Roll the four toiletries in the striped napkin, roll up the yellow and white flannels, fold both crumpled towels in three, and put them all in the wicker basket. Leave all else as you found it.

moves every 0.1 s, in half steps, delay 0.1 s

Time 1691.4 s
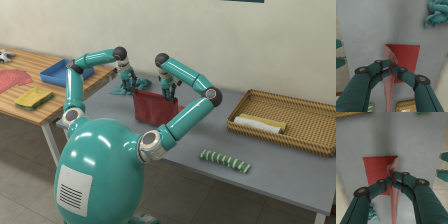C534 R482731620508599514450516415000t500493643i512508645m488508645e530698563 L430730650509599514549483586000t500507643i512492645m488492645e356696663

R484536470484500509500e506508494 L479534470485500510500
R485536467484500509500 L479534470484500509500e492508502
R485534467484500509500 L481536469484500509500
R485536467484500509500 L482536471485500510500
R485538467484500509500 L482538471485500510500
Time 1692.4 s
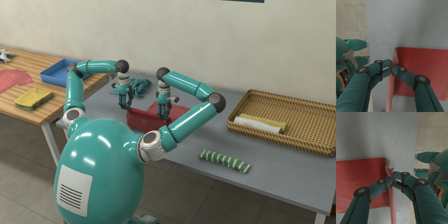C534 R473749605494599490450488414000t500494643i512508645m488508645e533705563 L421748635495599490550511586000t500507643i512492646m488491645e354703666

R499504494498500501500 L495504496
hold
hold
hold
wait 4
R503502505496500502500 L501502506498500501500
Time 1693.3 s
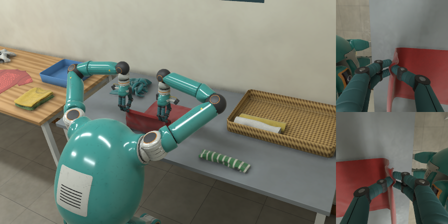C534 R473750604493599488450486415000t500494643i512508645m488508645e534706563 L421749634494599488549513586000t500507643i512492646m488491645e354703666

R508506514495500503500 L507506512495500503500
R511508521492500502500 L511508521492500507500
R514510526490500503500 L514510526492500507500
R516510530491500505500 L518510529491500505500
R514512531491500505500e495510516 L518510529491502505500
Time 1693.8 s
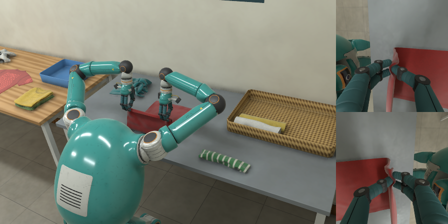C534 R475751609490598482450480416000t500494643i512508645m488508645e533709567 L423751638490598483549520585000t500507643i512491646m488491645e358706667

R514512531491500505500e493508517 L517512527490502507500
R514512531489500506500 L517516527490500507500
R515516528489500506500 L516518525491500505500
R514522526492500507500 L516520525491500505500e518510504
R512524523492498507500 L515524524491500505500
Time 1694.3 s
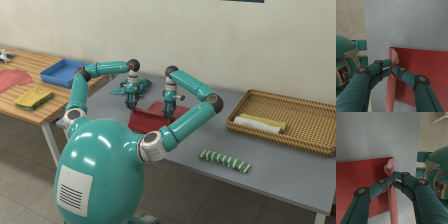C534 R479755617485595473452469418000t500494643i512508645m488508645e531712572 L428755645485595474548530582000t500506643i512491646m488491645e364710669

R512524523491500505500 L514524522491500505500
R512526523491500505500 L512526523491500505500
R513524525491500505500 L512524523491500505500
R514526522491500505500 L512526523491500505500
R514526522491500505500 L511526521490500507500
